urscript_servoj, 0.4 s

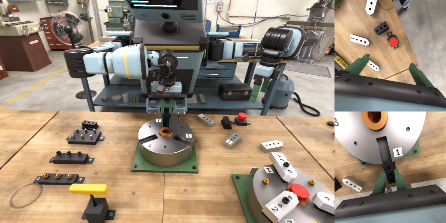R joints 124 19 -88 112 95 -92 -83, 410 -27 96, 1 0 -100, -7 -100 0, 24. L joints 131 71 -82 120 -77 105 -85, 411 347 170, -1 0 -100, -70 72 1, 110. Torso joints 380. Base. Camera 1016 -58 480, -84 5 -54, 5 100 2
servoj([2.1663, 0.3403, -1.5286, 1.9544, 1.6612, -1.6064, -1.4564]) # right
rq_move(200) # right
servoj([2.2925, 1.2367, -1.4359, 2.0861, -1.3352, 1.8339, -1.4871]) # left
rq_move(0) # left
set_torso([0.380])
set_base([0.000, 0.000, 0.0000])

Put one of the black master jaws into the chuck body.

servoj([2.1596, 0.3374, -1.5252, 1.8491, 1.6509, -1.6181, -1.5585]) # right
rq_move(255) # right
